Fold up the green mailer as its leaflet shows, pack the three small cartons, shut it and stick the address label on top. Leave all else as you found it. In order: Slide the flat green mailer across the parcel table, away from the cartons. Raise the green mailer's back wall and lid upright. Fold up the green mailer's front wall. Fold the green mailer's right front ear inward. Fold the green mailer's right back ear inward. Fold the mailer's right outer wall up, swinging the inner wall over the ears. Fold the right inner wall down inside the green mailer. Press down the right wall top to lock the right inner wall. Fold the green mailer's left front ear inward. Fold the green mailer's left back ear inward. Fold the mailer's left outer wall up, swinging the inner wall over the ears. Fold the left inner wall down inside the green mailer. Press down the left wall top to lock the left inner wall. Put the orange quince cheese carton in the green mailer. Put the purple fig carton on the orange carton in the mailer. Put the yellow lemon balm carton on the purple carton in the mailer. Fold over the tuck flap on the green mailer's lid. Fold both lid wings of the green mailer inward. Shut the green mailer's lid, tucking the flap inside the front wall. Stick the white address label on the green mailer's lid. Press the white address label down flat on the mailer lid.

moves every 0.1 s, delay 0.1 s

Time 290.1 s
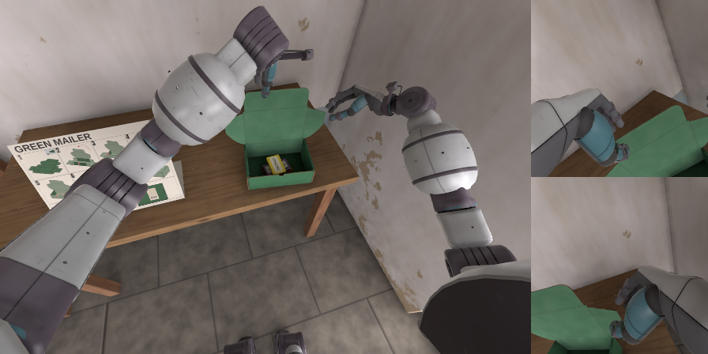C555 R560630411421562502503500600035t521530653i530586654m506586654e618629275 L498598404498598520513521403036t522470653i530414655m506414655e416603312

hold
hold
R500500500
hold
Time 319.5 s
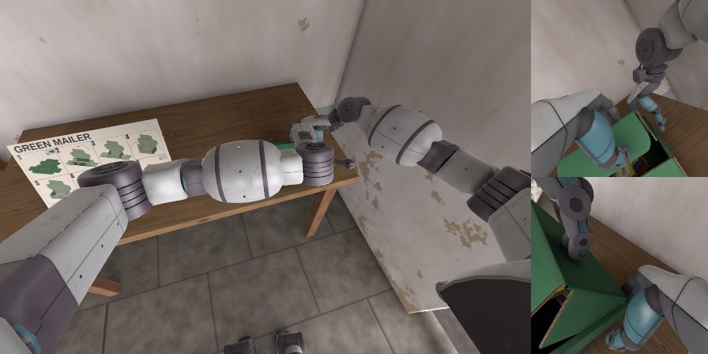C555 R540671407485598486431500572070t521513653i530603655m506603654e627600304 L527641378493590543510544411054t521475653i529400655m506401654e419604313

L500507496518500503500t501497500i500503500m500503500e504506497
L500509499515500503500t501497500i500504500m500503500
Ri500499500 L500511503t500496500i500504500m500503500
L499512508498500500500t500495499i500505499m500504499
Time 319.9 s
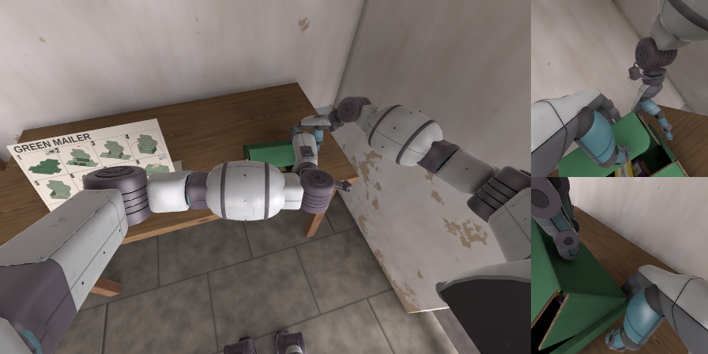C555 R540671407485598486431500572070t521513653i530603655m506603654e627599304 L527644377490578562508563423049t521473653i529403655m506403654e421607311

L498511511492500499500t501493499i500506500m500504500
L498510510490500498500t501495500i500504500
L499509507493500499500t501497500i500502500
hold
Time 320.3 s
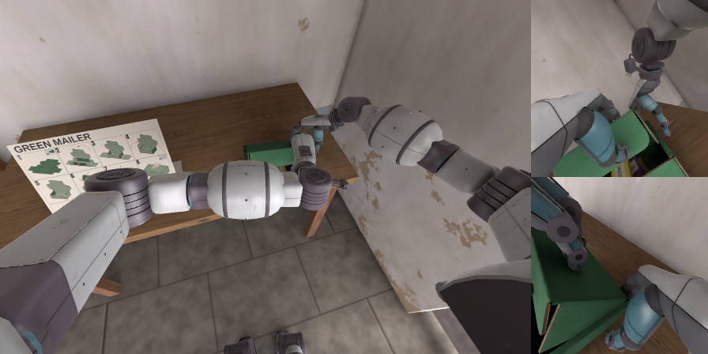C555 R540671407485598486431500572070t521513653i530603655m506603654e627599304 L527648380491583554509555417045t521471653i529405655m506406654e420607311

L499502502499500500500m500501500
Lt500499500
Li501500500
L500504499502500500500t500501500i500499500m500499500e500499500
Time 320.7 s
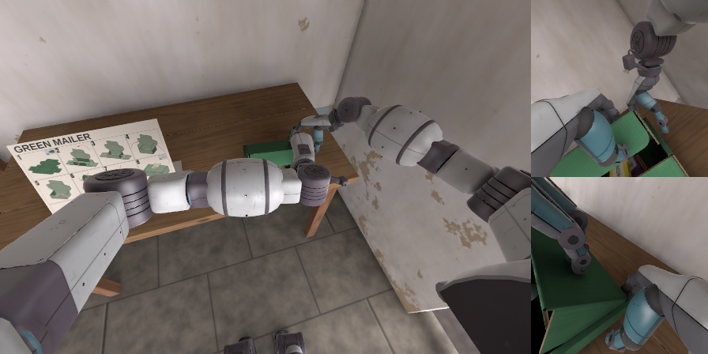C555 R540671407485598486431500572070t521513653i530603655m506603654e627600304 L527648381491584553509554416045t522471653i529405654m506406654e420607311

Ri501499500 L500510496506501501500e500503498
L501514493506501501500t500501500e501506496
L501515492t500501500
L500510495496500499500
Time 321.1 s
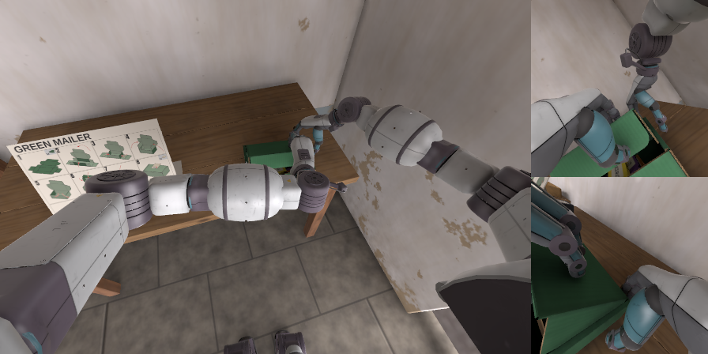C555 R540671407485598486431500572070t521513653i530604655m506603654e627600304 L527652378491581558508559419050t522474653i529403654m505404654e421609310

Ri500498500 L499508498488500498500i500501500
R503499504 L497504499483499497500t500496499e495497501
R508496512500501500500 L493500498481498497500t500494499i500502500m500502500e493495501
R514487516 L490499497481498496500t500492499i500503500m500503500e491495500
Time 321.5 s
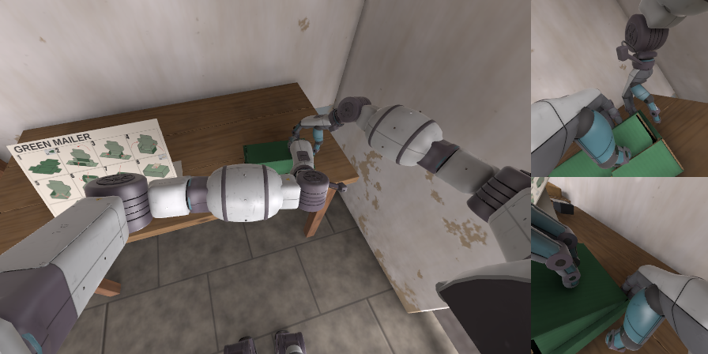C555 R541670409485598486431500572070t521513653i530602655m506603654e627599305 L527654377493589544510545411051t522475653i529403655m506403655e419608310

R518474513i499501500 L490499496481497496500t500495500i500504500m500504500e491497499
R521465509 L492501495481498496500t500497500e494498500
R522461507 L494502496481498497500t500500499i500501500
R523461506 L496504498482499497500t500509500
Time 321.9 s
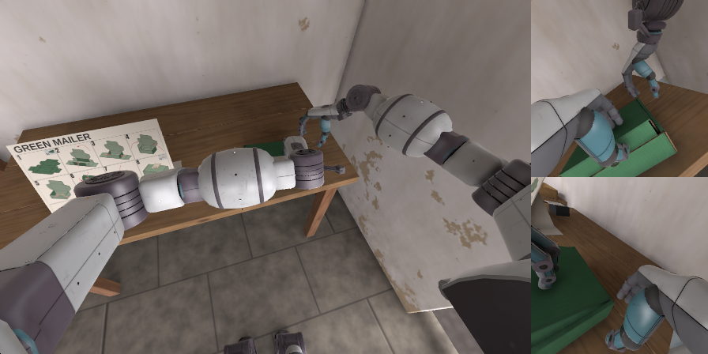C555 R549660413485598486432500573070t521512653i530603655m506603654e630593305 L523654374497598519514519403042t522469653i529407655m506404655e416607309

R523462507 L499507500482499497500
R514476505 L500506500488500498500m500503499
R505492502
hold
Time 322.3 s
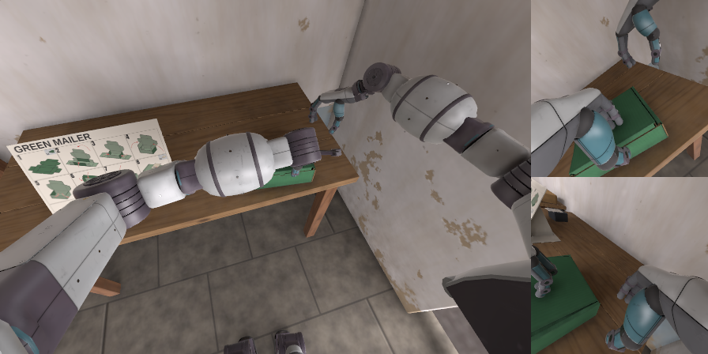C555 R556648416485598486432500573070t521512653i529603655m506603654e633589305 L523656373500600499515499401050t522477653i529406655m506406654e417608309

hold
R502496500 L500505501493500499500i501501500m500499500
R504494500 L500509502487500498500
R503495501 L500509502489500499500
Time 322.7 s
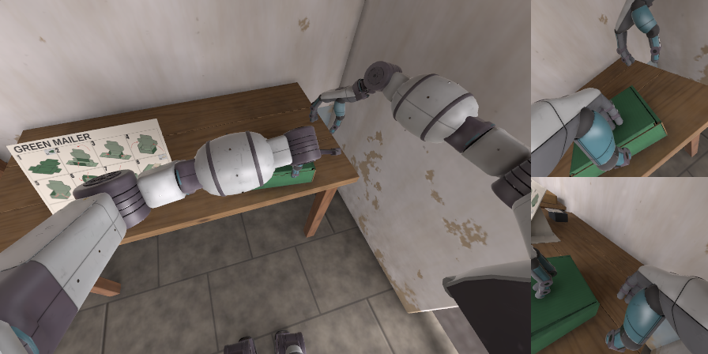C555 R556647416485598486432500573070t521512653i529603655m506603654e634588305 L523657373501600494515493401050t522477653i530406655m506407654e418608310

R501499501 L500505501495500500500
L500501499i500501500
L500499499
L500491500
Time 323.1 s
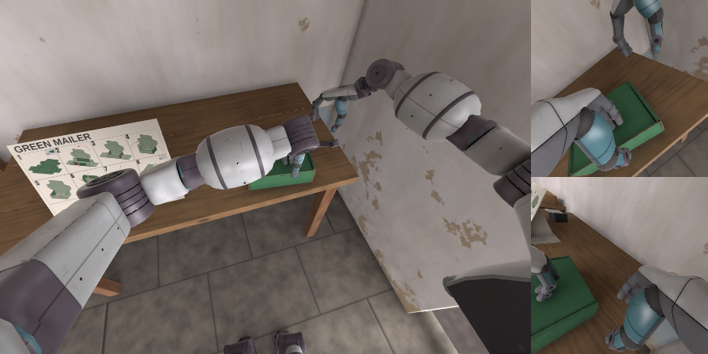C555 R557646416485598486432500573070t521512653i529603655m506603654e634588305 L523658373502599487515486402050t522477653i530407654m506407654e419608310

L500482501
R500499500 L500472501e498488508
L499471500e498487509
L500479500i500499500e499491506
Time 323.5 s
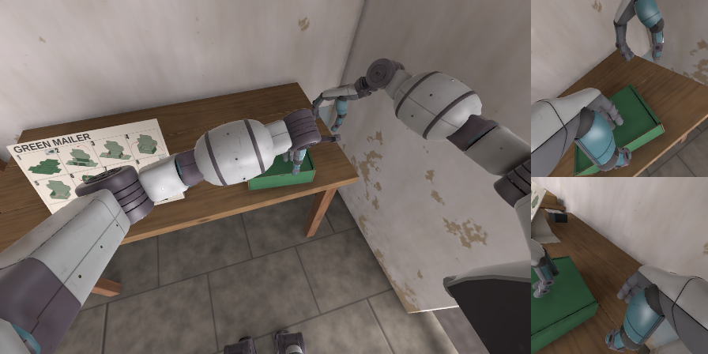C555 R557646416485598486432500573070t521512653i529603655m506603654e634588305 L523650373502599487515487402050t522478653i530407654m506407654e418604312

Le500496502
hold
hold
hold
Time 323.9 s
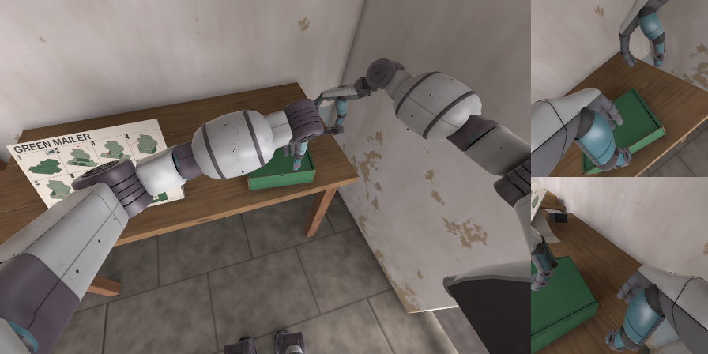C555 R557646416485598486432500573070t521512653i529603655m506603654e634588305 L523647373502599486515486402050t522478653i530406654m506407654e419603313

Lt500504501i499495501m500505498
Lt499515502i496483502m501523485
Lt500527501i494472500m502533465
Lt500530499i493472498m502532447
Lt501523497i495481496m502518460
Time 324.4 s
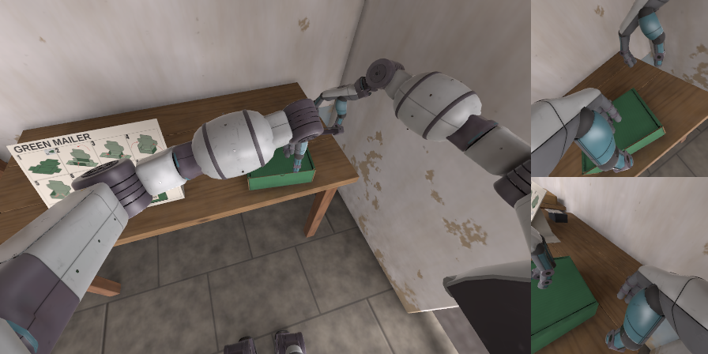C555 R557646416485598486432500573070t521512653i529603655m506603654e634588305 L523647373502599487515486402072t521502654i524380655m507440619e419603313

Li497491497
Lt500504499m500502492
Lm500500494
Li500499500m500499495
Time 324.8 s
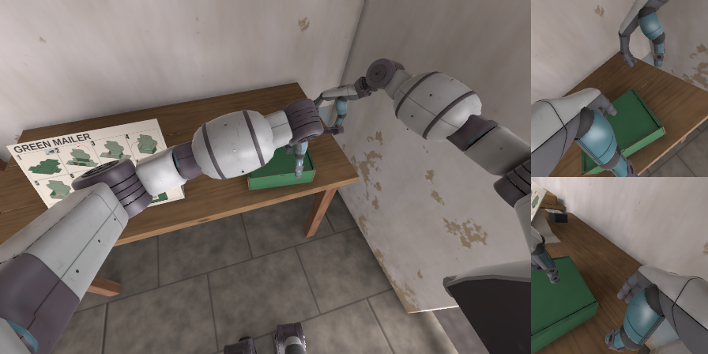C555 R557646416485598486432500573070t521512653i529603655m506603654e634588305 L523647373502599486515486402084t522514652i522371652m508447597e419603313

hold
hold
hold
B502501501
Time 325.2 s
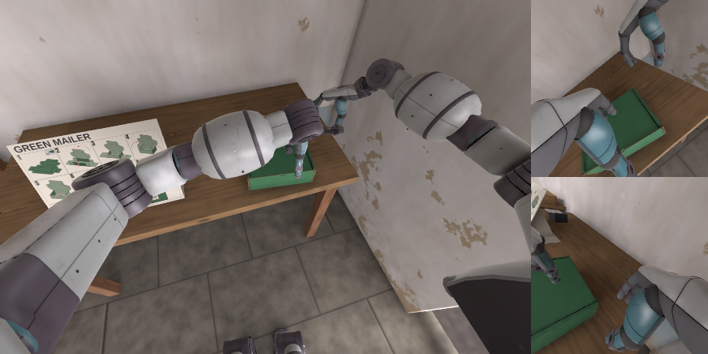C555 R557646416485598486432500573070t521512653i529603655m506603654e634588305 L523647373502599486515486402085t522514652i522370652m508446593e419603313

B510506505
B523514512
B536523518
B546529523
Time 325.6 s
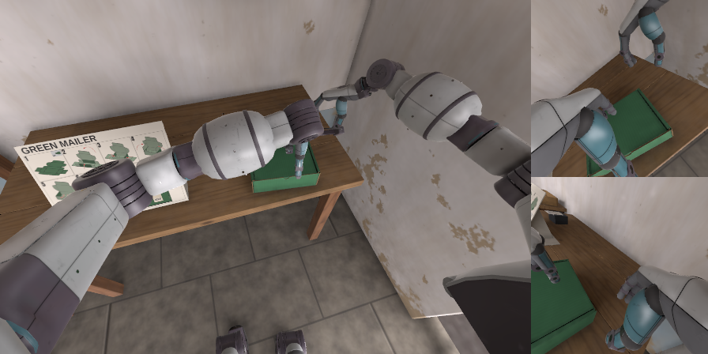C555 R556645416485598486432499573070t521512653i529603655m506603654e635588303 L522646374501599487515487402085t522514652i522370653m508446593e420603313

B551533526
B553534527
B551533526
B546530523
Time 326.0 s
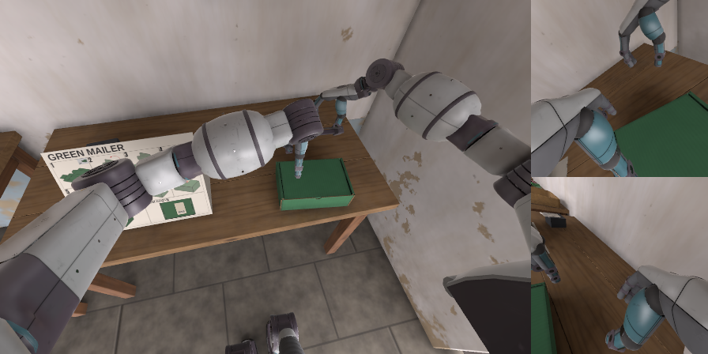C555 R557646416485598486432500573070t521512653i529603655m506603654e634588305 L523647373502599486515486402085t522514652i522370653m508446593e419603312

B538524519
B527517514
B514508507
hold
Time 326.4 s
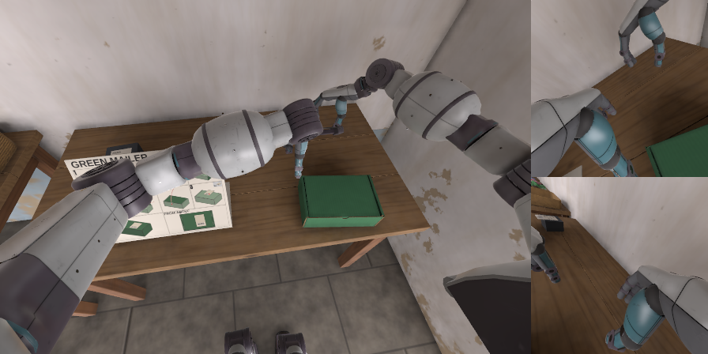C556 R557647415486598485432501573070t521513653i529603655m506603654e635588304 L523647372502599486515486402085t522514652i522370653m508446593e420603311

hold
hold
L499500500
hold
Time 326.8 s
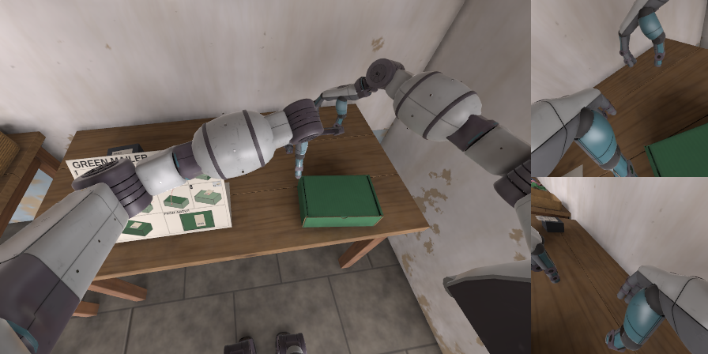C555 R557646416485598486432500573070t521512653i529603655m506603654e633588306 L523647373502599487515487402085t522514652i522370653m508446593e418603314

hold
hold
hold
hold
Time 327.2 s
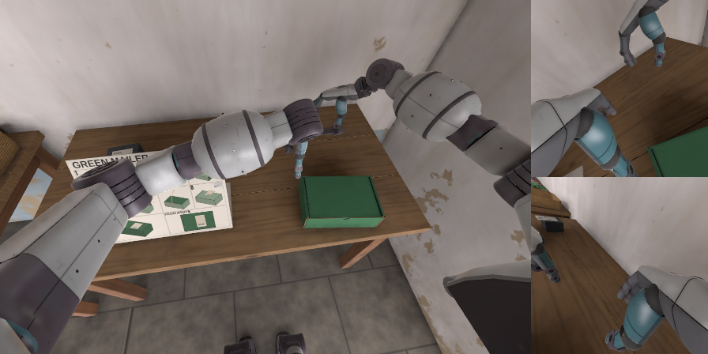C555 R557646416485598486432500573070t521512653i529603655m506603654e634588305 L523647373502599486515486402085t522514652i522370653m508446593e418603313

hold
hold
hold
hold
